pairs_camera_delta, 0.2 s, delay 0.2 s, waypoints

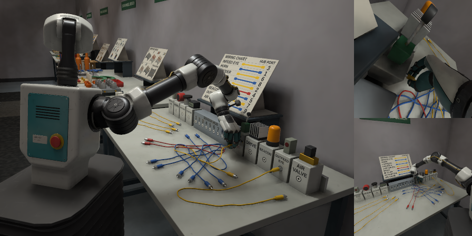R 248 123 1236, -2 95 30, 44 28 -85, 9, tips 14 32 124, 24 57 125, 6 56 125, -10 43 56, -22 42 51. Base. Camera 522, 3 -96 -29

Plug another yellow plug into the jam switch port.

position x=+10 y=-1 z=+6 rotation rx=+0.0 ry=+0.2 rz=-0.5 grip=-9 thumb thumb_x=+3 thumb_y=+21 thumb_z=-7 index index_x=-2 index_y=-9 index_z=-3 middle middle_x=-1 middle_y=-12 middle_z=-6 ring ring_x=+0 ring_y=+0 ring_z=+0 little little_x=+0 little_y=+0 little_z=+0 | base forward=+0 left=-1 turn_left=+0.0
